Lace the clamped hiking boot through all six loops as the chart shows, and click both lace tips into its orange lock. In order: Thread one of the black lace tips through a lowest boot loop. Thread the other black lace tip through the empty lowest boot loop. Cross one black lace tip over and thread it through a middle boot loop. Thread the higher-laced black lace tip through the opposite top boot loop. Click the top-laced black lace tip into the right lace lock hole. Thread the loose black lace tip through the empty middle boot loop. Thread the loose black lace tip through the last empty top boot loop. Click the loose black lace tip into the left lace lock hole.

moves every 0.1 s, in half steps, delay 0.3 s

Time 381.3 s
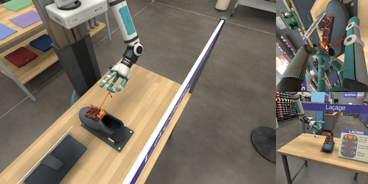C553 R467653369451545426587528459000t500493635i601468640m506505636r494505636l407470643e457537448

hold
hold
hold
hold
hold
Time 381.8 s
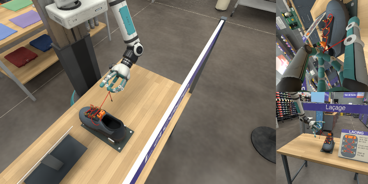C553 R467653369451545426587528459000t500493635i601468640m506505636r494505636l407470643e457537448

hold
hold
hold
hold
hold
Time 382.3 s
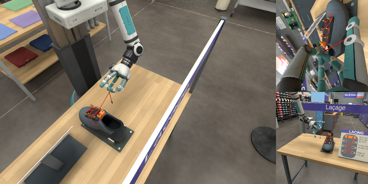C553 R467653369451545426587528459000t500493635i601468640m506505636r494505636l407470643e457537448

hold
hold
hold
hold
hold
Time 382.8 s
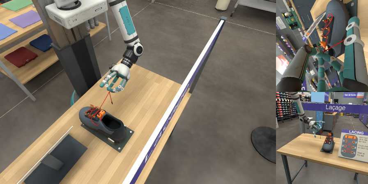C553 R467653369451545426587528459000t500493635i601468640m506505636r494505636l407470643e457537448

R498498500500500498500
R498498500499504494500m495496495l499499500
R496498501498510490500t500506495i503499498r505496496l497499499
R496498501495520479500t500506496i504499497m495496496l496498498
R496498501495530469500i504498497l495498497
